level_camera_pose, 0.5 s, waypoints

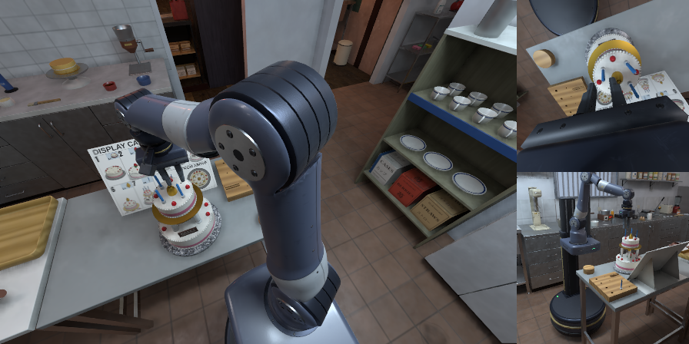R -239 448 356, -1 100 0, -93 0 -37, 26. Base. Camera 779, 0 76 65, 100 0 0
R440612339499600500407500463026 B500500500

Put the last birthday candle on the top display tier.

R448617362500600500407500463025 B500501500
